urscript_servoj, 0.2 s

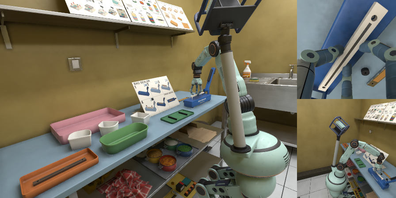R joints 34 10 98 7 63 -34, 382 -248 94, 0 0 -100, 100 -6 0, 32, tips 0 -13 146, 25 15 146, -25 16 146. Torso joints 146. Base. Camera -315 979 435, 71 -65 -25, -69 -73 -7
servoj([0.5946, 0.1759, 1.7069, 0.1278, 1.0932, -0.5875])
rq_move(198)
set_thumb([0.000, -0.013, 0.146])
set_index([0.025, 0.015, 0.146])
set_middle([-0.025, 0.016, 0.146])
set_torso([0.146])
set_base([0.000, 0.000, 0.0000])

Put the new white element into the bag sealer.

servoj([0.5924, 0.1838, 1.7208, 0.1288, 1.0714, -0.5885])
rq_move(224)
set_thumb([0.000, 0.002, 0.139])
set_index([0.023, 0.004, 0.144])
set_middle([-0.026, 0.006, 0.145])
